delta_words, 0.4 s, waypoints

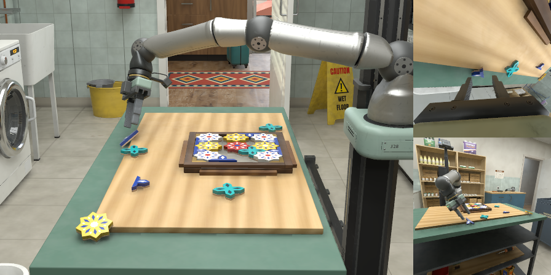R -220 469 1590, -14 84 -52, 48 -40 -78, 46. Camera 529, 0 31 95, 100 1 0

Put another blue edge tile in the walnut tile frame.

R left 10 down 10 near 10 tipnear 4 cw 3 tipleft 3
